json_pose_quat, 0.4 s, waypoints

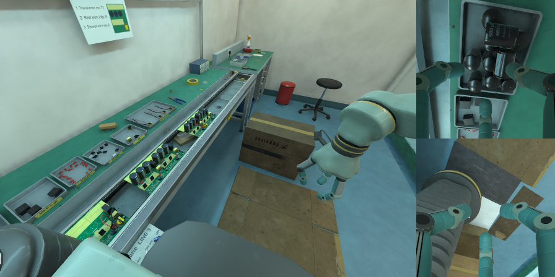R 417 -164 279, 0 0 -100, -13 -99 0, 42, tips 0 -29 146, 25 14 147, -25 15 147. L -96 774 211, -1 0 -100, -56 83 0, 59, tips 0 37 147, 33 -19 146, -33 -19 147. Base. Head 22 42. Camera 57 34 676, 71 28 -65, 38 -93 1
{"right": {"position": [0.417, -0.164, 0.279], "rotation": [0.002, 0.998, -0.066, 0.002], "gripper": 0.042, "thumb": [0.000, -0.029, 0.146], "index": [0.025, 0.014, 0.147], "middle": [-0.025, 0.015, 0.147]}, "left": {"position": [-0.096, 0.774, 0.211], "rotation": [0.007, 0.294, -0.956, 0.000], "gripper": 0.059, "thumb": [0.000, 0.037, 0.147], "index": [0.033, -0.019, 0.146], "middle": [-0.033, -0.019, 0.147]}, "base": [0.000, 0.000, 0.000], "head": [0.385, 0.734]}

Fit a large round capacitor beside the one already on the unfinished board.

{"right": {"position": [0.416, -0.164, 0.279], "rotation": [0.001, 0.998, -0.066, 0.002]}, "left": {"position": [-0.073, 0.768, 0.204], "rotation": [0.005, 0.062, -0.998, 0.003], "gripper": 0.042, "thumb": [0.000, 0.028, 0.147], "index": [0.026, -0.015, 0.146], "middle": [-0.025, -0.015, 0.147]}, "head": [0.384, 0.734]}
